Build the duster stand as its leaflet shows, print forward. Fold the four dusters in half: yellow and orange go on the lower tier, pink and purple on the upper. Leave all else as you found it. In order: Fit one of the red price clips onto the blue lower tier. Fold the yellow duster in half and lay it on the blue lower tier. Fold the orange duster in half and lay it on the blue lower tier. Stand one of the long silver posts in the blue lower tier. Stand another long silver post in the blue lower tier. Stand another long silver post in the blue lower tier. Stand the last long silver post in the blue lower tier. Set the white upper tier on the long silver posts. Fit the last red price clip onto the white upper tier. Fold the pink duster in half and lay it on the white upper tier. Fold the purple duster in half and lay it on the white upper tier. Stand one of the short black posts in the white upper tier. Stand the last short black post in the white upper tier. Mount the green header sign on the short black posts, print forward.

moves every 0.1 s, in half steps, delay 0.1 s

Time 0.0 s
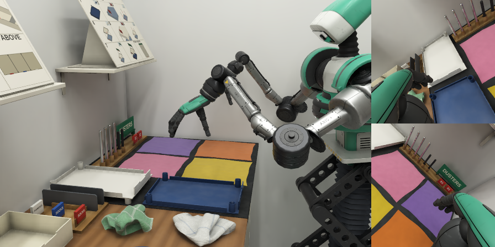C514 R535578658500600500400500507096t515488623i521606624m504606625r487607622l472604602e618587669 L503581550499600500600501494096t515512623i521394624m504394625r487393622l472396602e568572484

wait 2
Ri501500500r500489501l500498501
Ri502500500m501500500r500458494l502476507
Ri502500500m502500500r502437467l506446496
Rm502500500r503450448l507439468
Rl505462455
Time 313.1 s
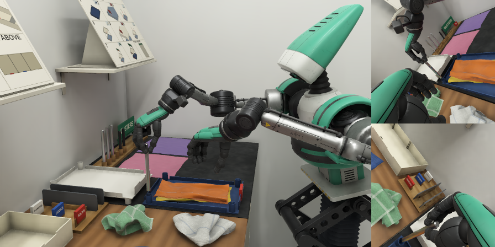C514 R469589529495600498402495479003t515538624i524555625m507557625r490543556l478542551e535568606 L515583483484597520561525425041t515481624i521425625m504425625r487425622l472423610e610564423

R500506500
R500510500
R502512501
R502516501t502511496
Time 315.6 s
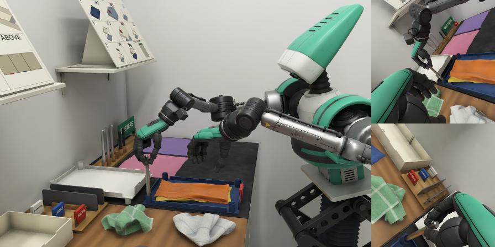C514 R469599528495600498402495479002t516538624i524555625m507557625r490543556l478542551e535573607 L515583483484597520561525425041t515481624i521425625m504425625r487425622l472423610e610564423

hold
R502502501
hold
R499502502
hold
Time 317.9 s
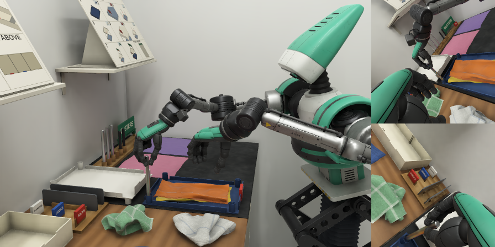C514 R469599529495600499402495479002t516538624i524554625m507557625r490543556l478542551e535573608 L515583483484597520561525425041t515481624i521425625m504425625r487425622l472423610e610564423

hold
hold
R500498500t500511496m499494498
R500496500
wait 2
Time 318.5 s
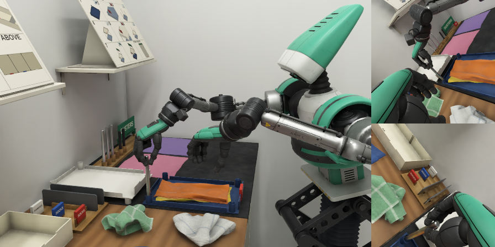C514 R469599529495600499402495479002t516538624i524554625m506557625r490543556l478542551e535573608 L515582483484597520561525425041t515481624i521425625m504425625r487425622l472423610e610564423

hold
R500498500
R500496500
hold
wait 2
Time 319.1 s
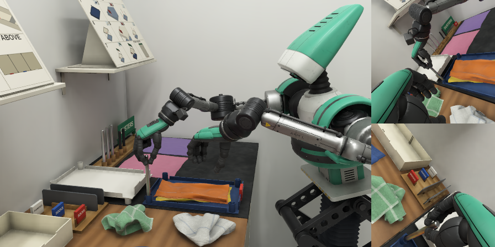C514 R469599529495600498402495479002t516539624i524554625m506557625r490543556l478542551e535573608 L515583483484597520561525425041t515481624i521425625m504425625r487425622l472423610e610564423

R500498500
R500496500
hold
R502498501
hold
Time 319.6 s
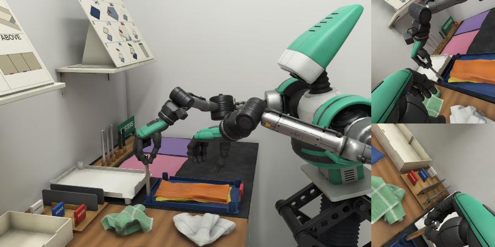C514 R469598529495600498402495479002t516539624i524554625m506557625r490543556l478542551e535572608 L515583483484597520561525425041t515481624i521425625m504425625r487425622l472423610e610564423

hold
R500502500t500509497m500495498
R500506500499500502500t499508498i498496499m500496499
R502510501499500504500t499507498
R502514501499500504500t500507498i499497499
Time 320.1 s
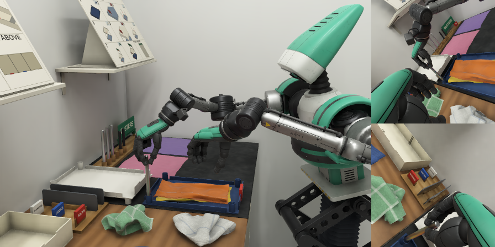C514 R469599529494600498402494479003t515538624i524555626m506557625r490543556l478542551e535573608 L515583483484597520561525425041t515481624i521425625m504425625r487425622l472423610e610564423

R502518501498500506500t500506498m500496498r500500501
R500526500500500506500m500497498l500500501
R499530502501500504500
R499530502499500504500r500499501l501499501
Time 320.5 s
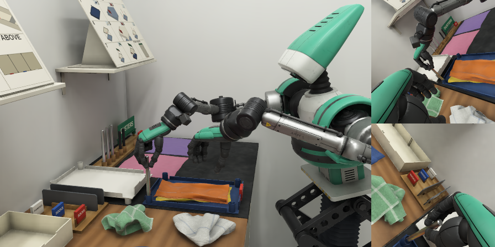C514 R469602528490599498403489479003t515538624i524554625m506557625r490543556l478542551e536575609 L515582483484597520561525425041t515481624i521425625m504425625r487425622l472423610e610564423

R502530501498500506500r500499501l501499501
R502530501498500506500i499498499m500497499
R499530502498500506500t500505499r500500501
R499528502498500506500
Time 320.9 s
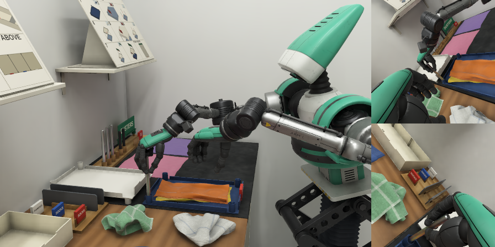C514 R469606528486599496403485479003t515538624i524554625m506558625r490542558l479541553e536578611 L515582483484597520561525425041t515481624i521425625m504425625r487425622l472423610e610564423

R499526502500500506500
R500522500
R499518502499500502500
R499516502499500502500
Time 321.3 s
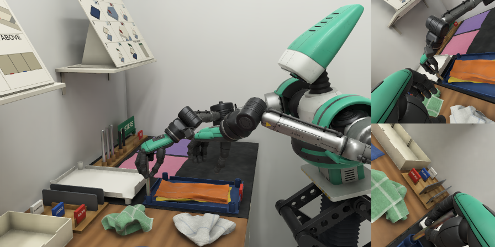C514 R469610528482598496404482479003t515538625i523554625m506558625r490542558l479541553e537581613 L515582483484597520561525425041t515481624i521425625m504425625r487425622l472423610e610564423

hold
hold
hold
R498510501
R498514501
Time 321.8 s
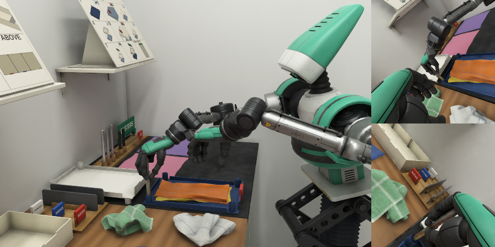C514 R469611528481598496404480479003t515538625i523554625m506558625r490542558l479541553e537582613 L515582483484597520561525425041t515481624i521425625m504425625r487425622l472423610e610564423

R499520502
R499522502e499502504
R498522501
R498522501
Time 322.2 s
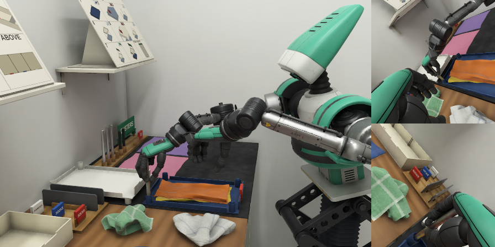C514 R470613528481598496404480479003t515538625i523554625m506558625r490542558l479541553e537582614 L515583483484597520561525425041t515481624i521425625m504425625r487425622l472423610e610564423

R498528501i500499500m500496499l500500501
R497534503
R497536503i500497499
R497538503501502496500
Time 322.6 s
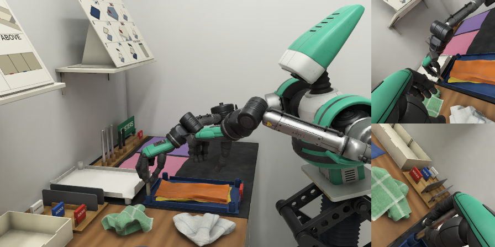C514 R470614528479598495405479479003t515538625i524554625m506558626r490542558l478541553e537583614 L516582483484597520561526425041t515481624i521425625m504425625r487425622l472423610e610564423

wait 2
R497542503
R497544503
R497546503
R495550503
hold
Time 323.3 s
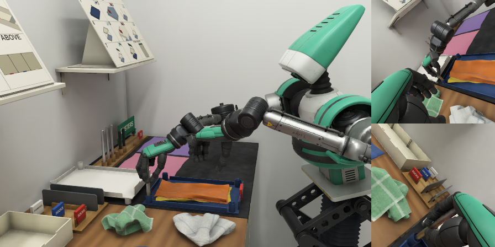C514 R470614528479598495405478479003t515538625i524553625m506558626r490542558l478541553e537583614 L516582483484597520561526425041t515481624i521425625m504425625r487425622l472423610e610564423

hold
R492506498501500498500
hold
hold
R498508501i499500500
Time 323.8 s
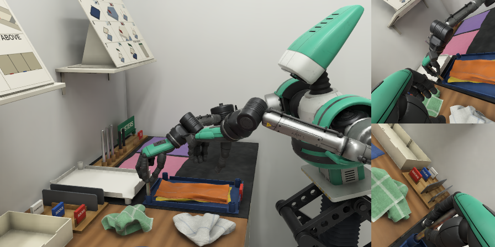C514 R469614528479598495405478479004t515536625i524552624m506557626r490542558l478541553e537583614 L515583483484597520561525425041t515481624i521425625m504425625r487425622l472423610e610564423

R496508501
hold
hold
hold
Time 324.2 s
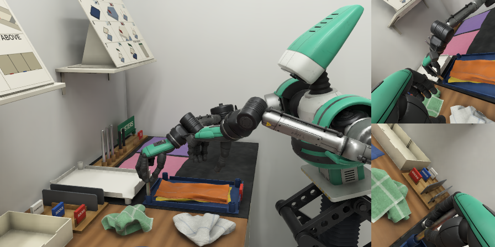C514 R469614528478597495405478479004t515536625i523553625m506557626r490542558l478541553e537583614 L515582483484597520561526425041t515481624i521425625m504425625r487425622l472423610e610564423

hold
R496506501
hold
hold
L498502499
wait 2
Rt500504499m500499499
Rt500501500m500499500
Rt500499500i500501500m500501500
Rt500498500i500502500m500502500
Rt500498500i500503500m500502500
Rt500498500i500503500m500503500
Rt500493499i500509500m500507499r500500502l500500502
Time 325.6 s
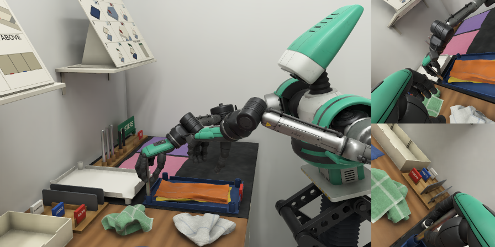C514 R469614528478597495405478479009t514533625i523555625m506559626r490542558l478541553e537583614 L515582483484597520561525425041t515481624i521425625m504425625r487425622l472423610e610564423

R498506501501500498500t500495499r500499505l501498503
Ri501507501
Rt501500500m501500500r500499504l501499503
Rr500499503l500500502
